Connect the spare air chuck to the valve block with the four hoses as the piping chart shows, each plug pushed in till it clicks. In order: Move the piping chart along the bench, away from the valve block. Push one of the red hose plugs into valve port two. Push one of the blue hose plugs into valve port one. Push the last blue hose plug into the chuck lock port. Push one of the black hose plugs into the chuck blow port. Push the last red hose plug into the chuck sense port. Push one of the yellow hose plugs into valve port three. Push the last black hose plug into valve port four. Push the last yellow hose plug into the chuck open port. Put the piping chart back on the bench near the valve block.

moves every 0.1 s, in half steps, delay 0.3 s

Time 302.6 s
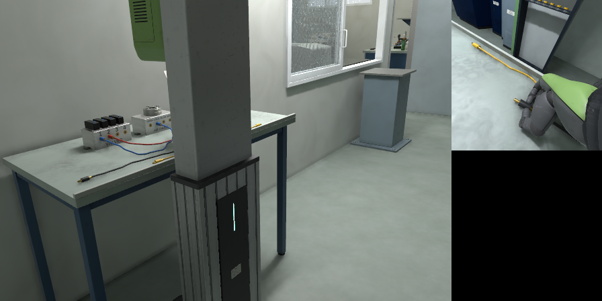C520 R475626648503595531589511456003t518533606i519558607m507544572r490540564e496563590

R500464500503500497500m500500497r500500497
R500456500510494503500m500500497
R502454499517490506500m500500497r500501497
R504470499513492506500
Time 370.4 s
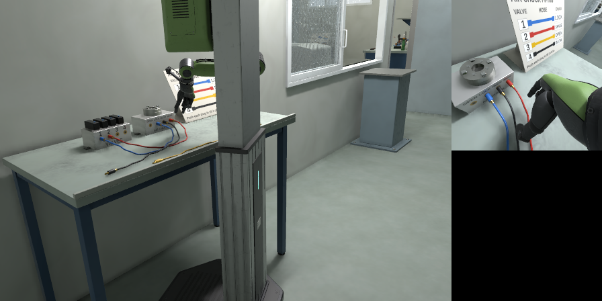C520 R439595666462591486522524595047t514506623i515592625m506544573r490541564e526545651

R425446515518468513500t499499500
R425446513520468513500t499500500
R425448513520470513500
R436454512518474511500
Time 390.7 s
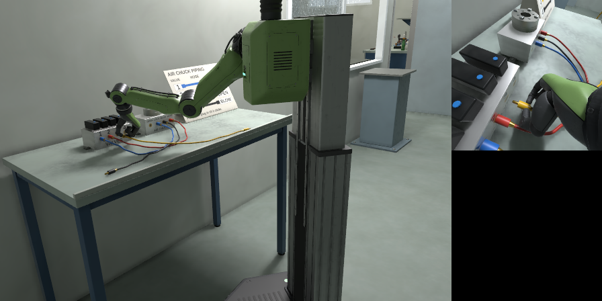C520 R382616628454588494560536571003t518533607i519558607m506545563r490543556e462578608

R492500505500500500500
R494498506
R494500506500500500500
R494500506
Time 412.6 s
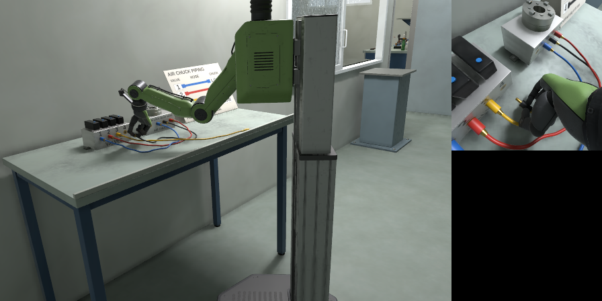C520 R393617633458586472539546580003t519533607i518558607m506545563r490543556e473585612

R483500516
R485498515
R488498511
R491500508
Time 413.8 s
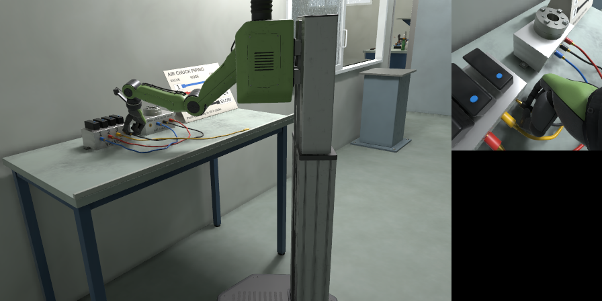C520 R386617639458586471539546580003t517533607i518558607m506545563r490543556e467578614

Rt503511495i502488493
hold
R493500502
R502500492
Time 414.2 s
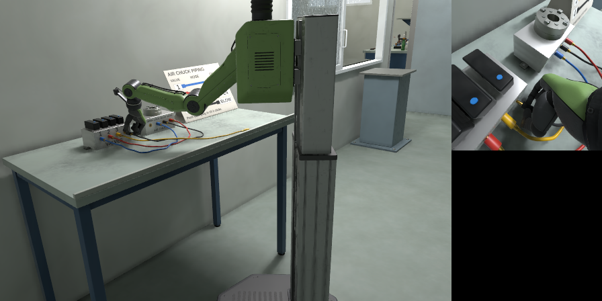C520 R385617639458586471539546580003t516534606i518558607m506545563r490543556e467577614

R513500483501500502500
R524500476
R529500473t502507497i502491495
R529498471t501503499i501494497m500500499
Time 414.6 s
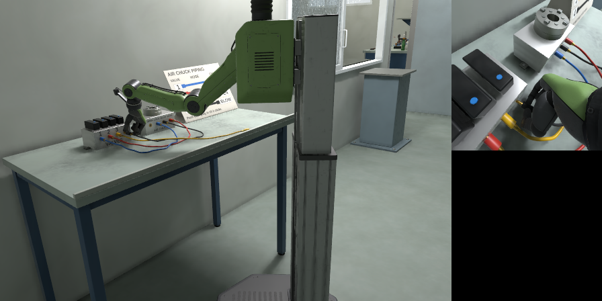C520 R386617639458586472539546580003t516534606i518558607m506545563r490543556e467578614

R526500474
R517500484
Rt500504498
hold
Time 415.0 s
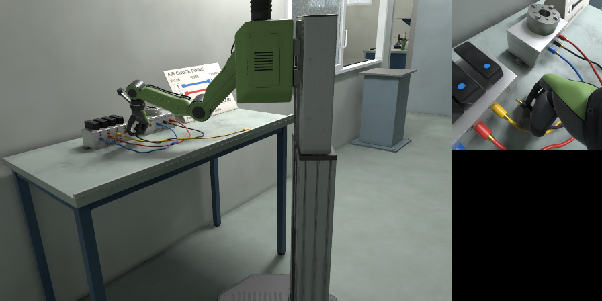C520 R391617634457586472538546580003t518533606i519558607m506545563r490543556e472584613

hold
R493502504498504499500
R486504513498508499500
R481504515498508499500
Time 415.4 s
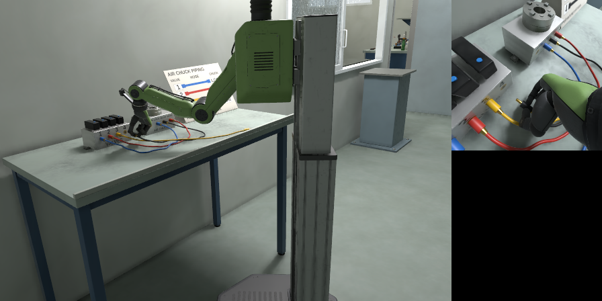C520 R393617632457586472538546580003t518533607i518558607m506545562r490543556e474585612

R482502518
R482498518
R483498516
R489498509
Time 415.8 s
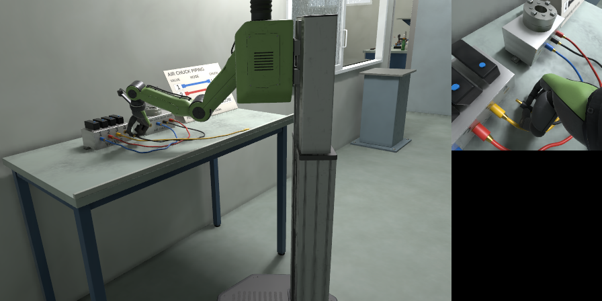C520 R390618634456586473542546578003t518533607i518558607m506545562r490543556e472583612

hold
hold
hold
hold
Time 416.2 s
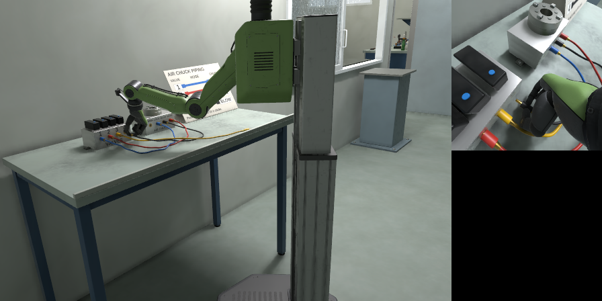C520 R387617637456586473542546578003t518533607i518558607m506545562r490543556e469580613

hold
hold
R502500501
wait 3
R497500503500504500500
R496498507498510499500
R493498509
R491498508
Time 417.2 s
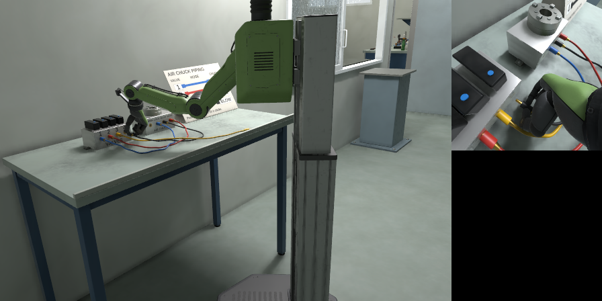C520 R388617637456586473542546578003t518533607i518558607m506545562r490543556e469580613

R492500506
R492498506
R494500507
R494498507t501505497m500500501
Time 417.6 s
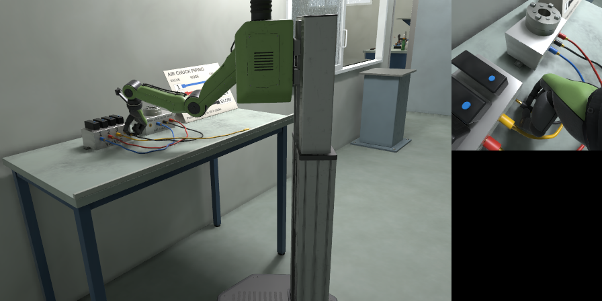C520 R386617639455586474546547576003t518533607i518558607m506545562r490543556e467578614

R492498506t502506497i502493496
R491498508t502508496i502491495
Rt502509496i502490494
Rt503510495i502489493
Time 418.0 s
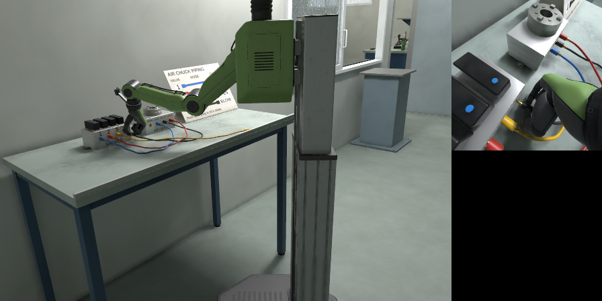C520 R386617639455586474546547576003t517533607i518558607m506545562r490543556e466577614

Rt503511494i502488492
R493500504t503511495
Rt503508496i499489493
Rt504510495i499488492
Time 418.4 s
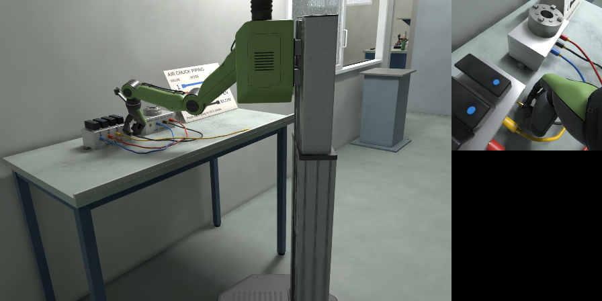C520 R385617640455586474546547576003t516534606i520558608m506545563r490543556e466577614

hold
R498502501500500500500
hold
hold
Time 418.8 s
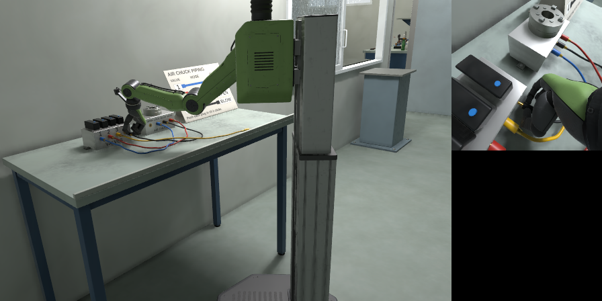C520 R385617640455585474546547576002t517534606i519558608m506545563r490543556e466576614

hold
hold
Rt503512494i503487492
Rt504519490i504481487
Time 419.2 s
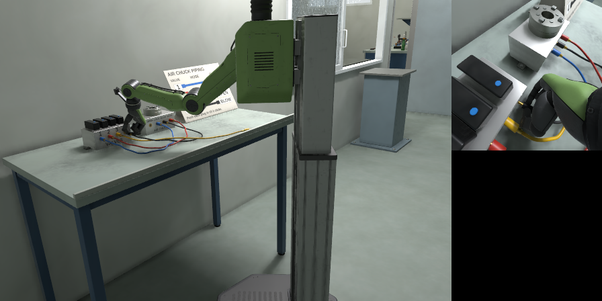C520 R385617640455585474545547576002t517534606i519558607m506545563r490543556e466576614

R498502499t504521488i505480485
Rt504522487i505478484
hold
R495502503500500500500
R491502504
R488500505
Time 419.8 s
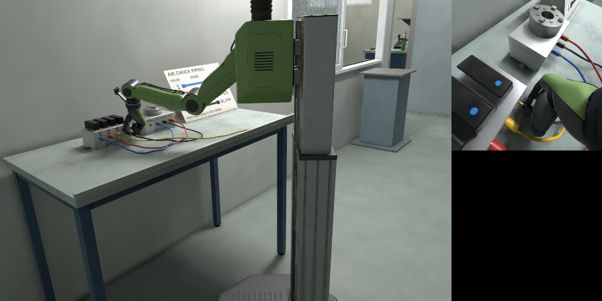C520 R385617640455585474545547576002t517534606i518557607m506545563r490543556e466576614

R486498506
R483498510499500502500
R481496509
R478496510
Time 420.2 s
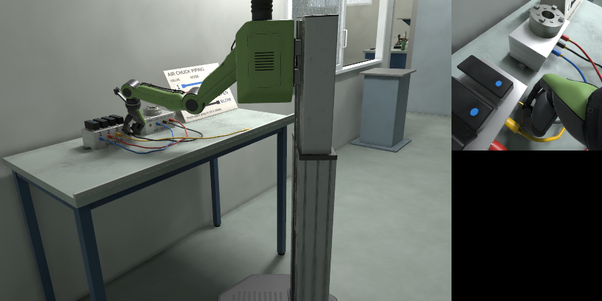C520 R384617640455585474546547575002t517534606i519557608m506545563r490543556e465576614

R476496512t505522486i505478484
R478498512
R477498514499498502500
R474498518
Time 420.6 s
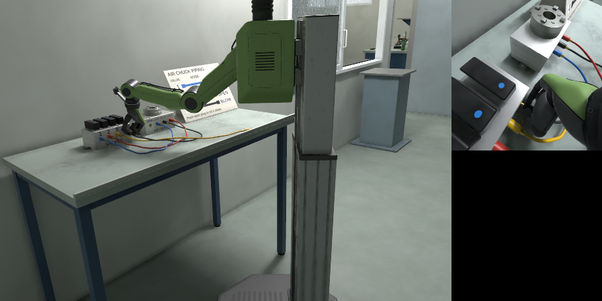C520 R383617641454585474546548575002t516534606i518558608m506545563r490543556e464574614

R472498519
R495506503500500500500
hold
hold
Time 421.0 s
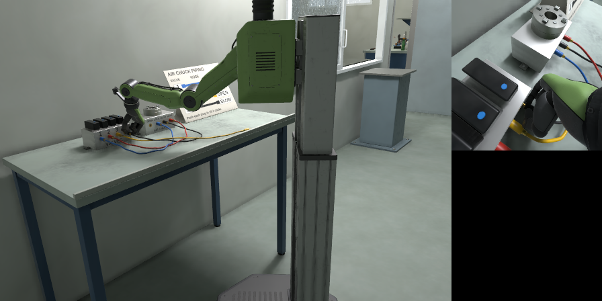C520 R383617641455585473546548575001t513535605i518558608m506545563r490543556e463573614

hold
hold
hold
R498504501500500500500
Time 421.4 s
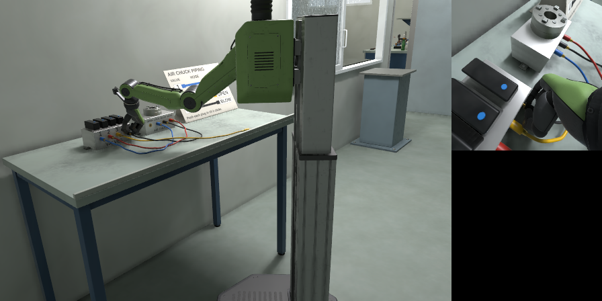C520 R383617641454585474546548574001t513535605i518558608m506545563r490543556e464574614

hold
hold
hold
R499502502500500500500
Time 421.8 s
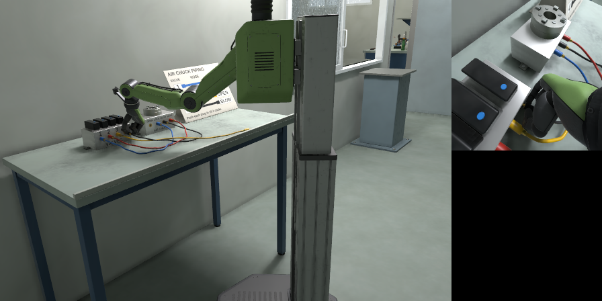C520 R383617641454585474547548574001t514535605i518558608m506545563r490543556e464574614

hold
hold
hold
R500500500
hold
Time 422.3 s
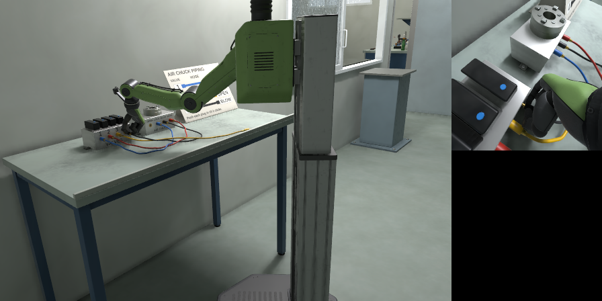C520 R383617641454585474547548574001t514535605i519558608m506545563r490543556e464574614

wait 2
Rt505520488i504480486
Rt502509496i502490495
Rt500499500i499500500
Rt500498500i499501500
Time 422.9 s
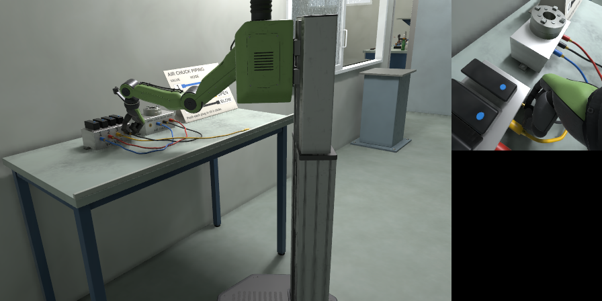C520 R383616641454585474547548574001t514535605i519558608m506545563r490543556e464575614

Rt500497501i499503500
Rt500496499i500503499
Rt502495500i500506499m500499504r500499503
Rt503495500m500500506r500499505
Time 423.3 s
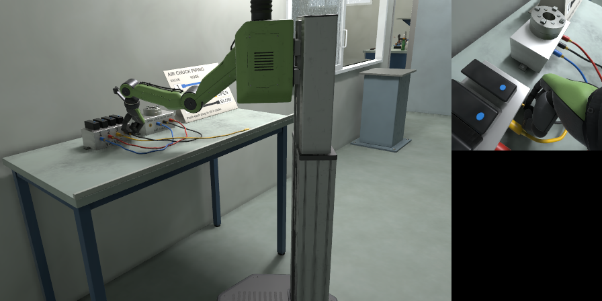C520 R383616641454585474547548574004t514533606i518559609m506545563r490543556e464574614

Rt503498501m500500506r500499505
R501502496495508494500t502501500m500500506r500499506
R502504492491522489500t501502500i499500500m500499505r500499505
R505504491491522489500m500499504r500499504
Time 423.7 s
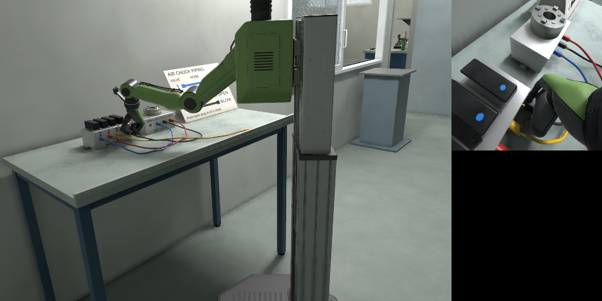C520 R383617641454585474547548574010t515529606i518564608m506544565r490542557e464574614

R508502488
R509500490
hold
hold
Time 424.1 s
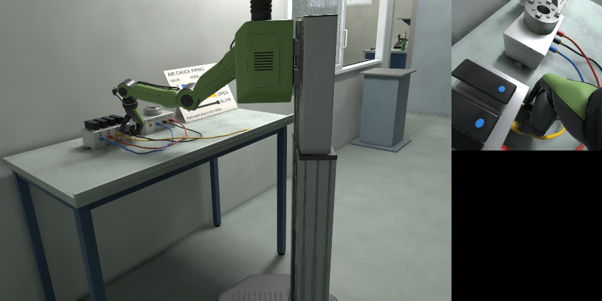C520 R383617640456586475556548568011t517528606i517566608m506544573r490541564e461571614

Rt500501500i500498500
Rt501504500i501495500
hold
Rt500504500i500495500
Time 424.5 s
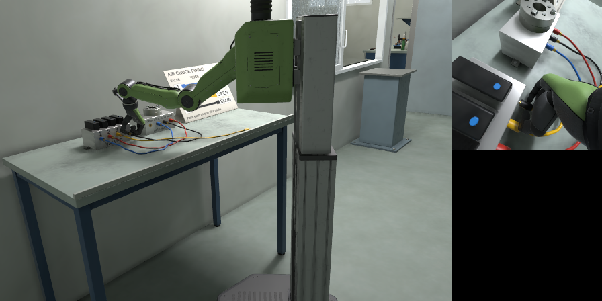C520 R385617639456586475558548566011t517529606i517566608m506543574r490540566e462572613

Ri500495500
Rt500497500i501495500
Rt501503498i501495497
Rt502513493i503488492m500500497r500500498
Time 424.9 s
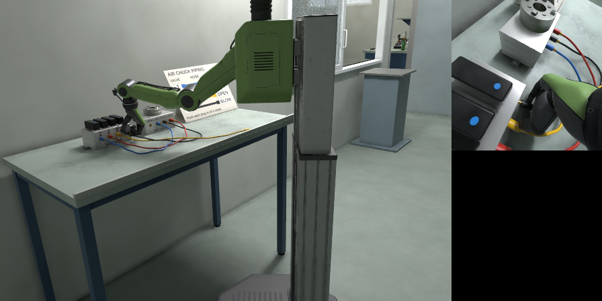C520 R385617639456586475558548566004t518532607i518560608m506543574r490540566e462572613

Rt503522488i504482487r500500497
Rt502521488i503482487m500500497
Rt502521488i502480486m500500497r500500497
Rm500500497r500500497
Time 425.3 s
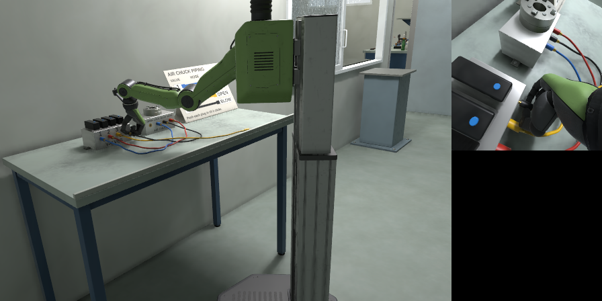C520 R385618639457587475558548566001t518534605i521557607m506543572r490540564e462572613

Rm500500497
Rm500500497r500501497
R502496501
R503494503500502500500m500500497r500501497
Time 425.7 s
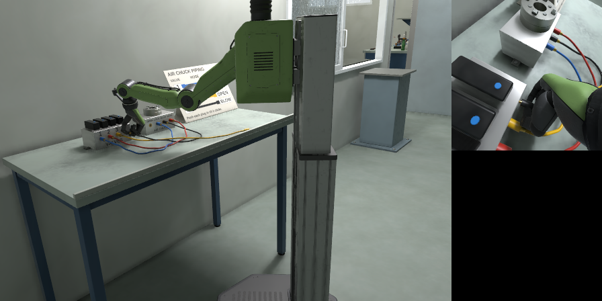C520 R384618639456586475558548566000t517536605i519557607m507543568r490540561e462572613

R503494503
hold
R499496502t504520488i505479486m500501498r500501499
R496496505
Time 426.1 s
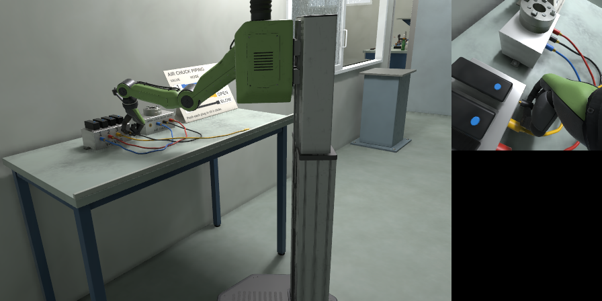C520 R385617639456587475558548566000t517536605i519557607m507543565r490542557e462572613

R492494506
R490494507499500502500
R485494508
R483492510
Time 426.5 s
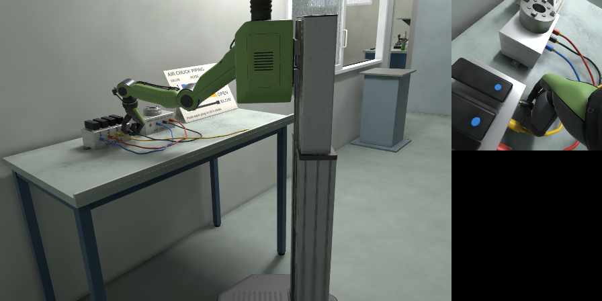C520 R384617639457587475558548566000t517536605i518557608m507544563r490543556e461572613

R482490513501500504500
R479490515501500504500
R477490516
R476490518
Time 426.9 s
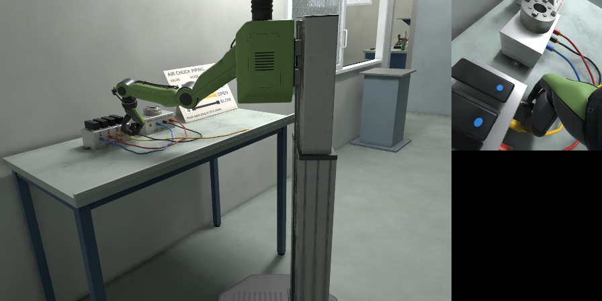C520 R384617639457587475559548565000t516536605i518558608m507544563r490543556e460570613

R476490520
R495506503500500500500
hold
hold
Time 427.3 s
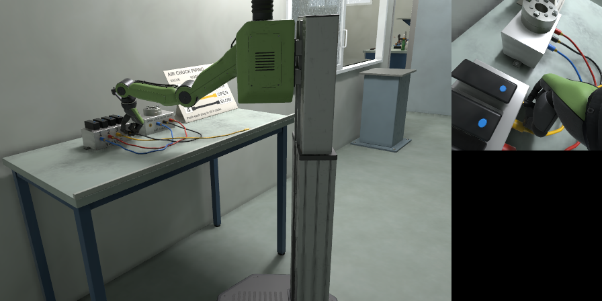C520 R383617640456586475559549565000t513537604i518558609m507544563r490543556e459568613

hold
hold
hold
R499502502t505518490m500501500r500501500
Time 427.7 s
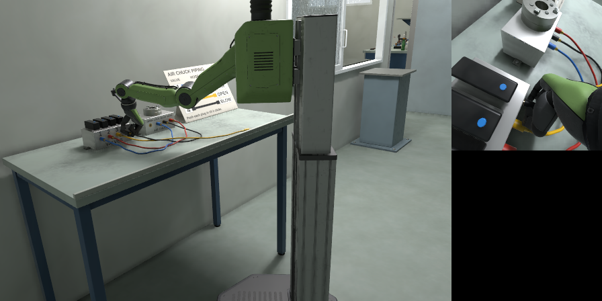C520 R383618639456586475559549565000t515537603i518556608m507545562r490543556e460570613

hold
hold
hold
hold
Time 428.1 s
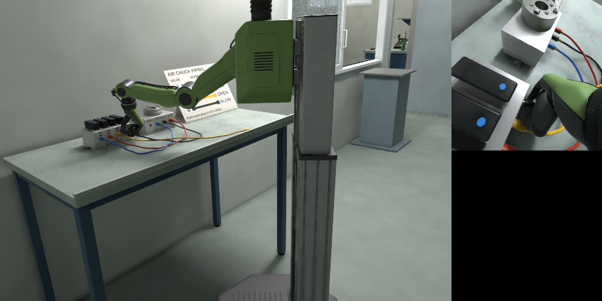C520 R383618639456586475559549565000t515537603i519556608m507545562r490543556e460570613

R500500500
hold
hold
hold
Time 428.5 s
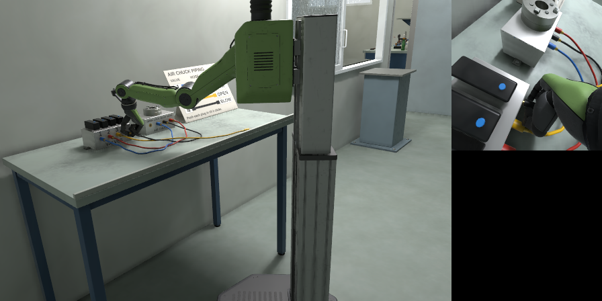C520 R383618639456586475559549565000t515537604i519555608m507546562r490543556e460570613

Rt503513493i503487491
R499498502t501503498i501497498
Rt500499500i500501500
Rt500498501i500502500
